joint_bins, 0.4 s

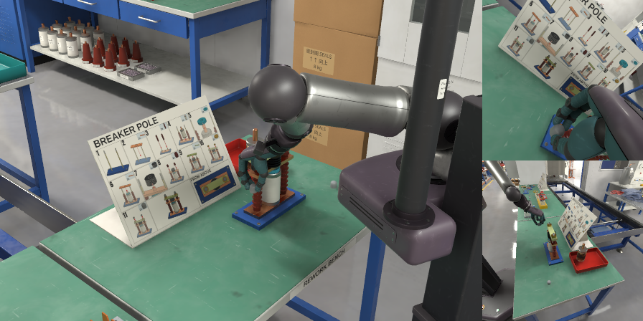R joints -82 75 -61 123 -42 -49 89, 437 217 970, 0 0 -100, 91 42 0, 11, tips 15 31 124, 23 57 125, 6 57 124, -10 41 58, -21 41 53. Torso joints 858. Camera -733 795 1756, 80 -37 -48, -42 -91 1

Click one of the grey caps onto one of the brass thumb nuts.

165 110 106 105 78 115 138 0 128 128 128 128 128 128 128 128 128 128 130 126 128 129 127 128
